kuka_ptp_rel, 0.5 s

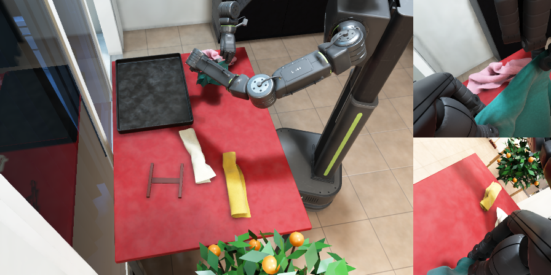R joints 83 19 -95 86 108 -52 -56, 485 65 199, 13 4 -99, -36 93 -1, 0, tips 11 29 106, 20 40 105, 7 43 107, -9 36 47, -18 35 43. L joints 62 33 -68 69 103 -63 -39, 568 98 152, -23 -16 -96, -41 91 -5, 2, tips 14 -28 106, 21 -42 105, 5 -42 105, -8 -36 48, -18 -35 43. Torso joints 760. Base. Camera 330 1171 1161, 13 -58 -81, -97 -23 1

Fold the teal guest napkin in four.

L: PTP_REL {A1 -0.04, A2 0.08, A3 -0.04, A4 0.18, A5 -0.02, A6 0.08, A7 0.09}
L: GRIP(30.5)
L: SET_thumb({thumb_x -0.9, thumb_y 14.3, thumb_z 1.3})
L: SET_index({index_x -1.2, index_y -13.5, index_z -1.4})
L: SET_middle({middle_x -0.3, middle_y -15.5, middle_z 0.3})
L: SET_ring({ring_x 0.1, ring_y 1.6, ring_z 4.7})
L: SET_little({little_x 1.0, little_y 2.0, little_z 4.5})
